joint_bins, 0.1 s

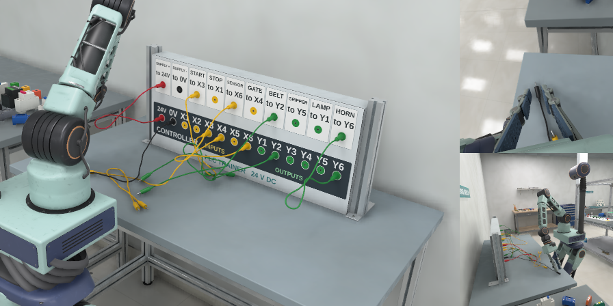R joints -11 43 30 113 26 22 -98, 351 392 49, -15 48 -86, 95 30 0, 27. Torso joints 348. Base. Camera -715 -863 796, 79 46 -41, 52 -85 6

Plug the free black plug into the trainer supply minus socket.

129 131 128 128 126 127 125 50 128 128 128 128
